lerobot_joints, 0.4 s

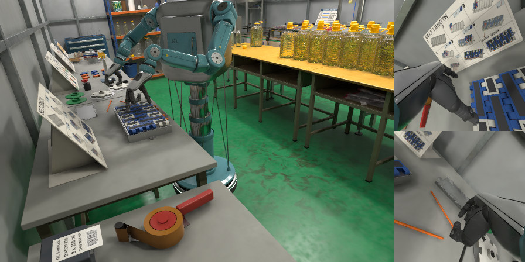R joints -20 65 -5 136 18 -73 73, 340 -366 952, 1 2 -100, 92 -40 0, 7, tips 18 31 106, 18 63 108, 6 43 74. L joints 50 13 -38 80 19 -78 29, 603 120 996, 0 0 -100, -100 9 0, 72, tips 16 12 123, 15 -105 124, 7 -43 74. Torso joints 406. Base. Camera 1319 945 1365, -72 -54 -43, -56 82 -8
{"right_j1.pos": -19.7, "right_j2.pos": 65.0, "right_j3.pos": -5.0, "right_j4.pos": 136.3, "right_j5.pos": 18.0, "right_j6.pos": -73.5, "right_j7.pos": 73.0, "right_grip.pos": 7, "right_thumb_x.pos": 18.0, "right_thumb_y.pos": 31.4, "right_thumb_z.pos": 106.2, "right_index_x.pos": 18.3, "right_index_y.pos": 62.7, "right_index_z.pos": 108.0, "right_middle_x.pos": 6.2, "right_middle_y.pos": 43.2, "right_middle_z.pos": 73.7, "left_j1.pos": 49.5, "left_j2.pos": 12.6, "left_j3.pos": -37.6, "left_j4.pos": 80.0, "left_j5.pos": 18.6, "left_j6.pos": -78.2, "left_j7.pos": 29.4, "left_grip.pos": 75, "left_thumb_x.pos": 15.6, "left_thumb_y.pos": 12.3, "left_thumb_z.pos": 122.9, "left_index_x.pos": 15.4, "left_index_y.pos": -105.4, "left_index_z.pos": 123.8, "left_middle_x.pos": 6.6, "left_middle_y.pos": -43.5, "left_middle_z.pos": 74.5, "t1.pos": 405.7, "forward.pos": 0.0, "left.pos": 0.0, "turn_left.pos": 0.0}

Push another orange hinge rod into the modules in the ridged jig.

{"right_j1.pos": -19.5, "right_j2.pos": 64.9, "right_j3.pos": -5.0, "right_j4.pos": 136.0, "right_j5.pos": 18.2, "right_j6.pos": -73.3, "right_j7.pos": 72.9, "right_grip.pos": 7, "right_thumb_x.pos": 17.8, "right_thumb_y.pos": 30.8, "right_thumb_z.pos": 106.1, "right_index_x.pos": 18.4, "right_index_y.pos": 62.9, "right_index_z.pos": 107.9, "right_middle_x.pos": 6.1, "right_middle_y.pos": 43.3, "right_middle_z.pos": 73.9, "left_j1.pos": 49.8, "left_j2.pos": 12.3, "left_j3.pos": -37.8, "left_j4.pos": 79.4, "left_j5.pos": 18.4, "left_j6.pos": -78.1, "left_j7.pos": 29.3, "left_grip.pos": 74, "left_thumb_x.pos": 15.6, "left_thumb_y.pos": 11.6, "left_thumb_z.pos": 123.3, "left_index_x.pos": 15.2, "left_index_y.pos": -104.9, "left_index_z.pos": 124.1, "left_middle_x.pos": 6.6, "left_middle_y.pos": -43.5, "left_middle_z.pos": 74.6, "t1.pos": 405.7, "forward.pos": -63.4, "left.pos": 3.1, "turn_left.pos": 11.2}
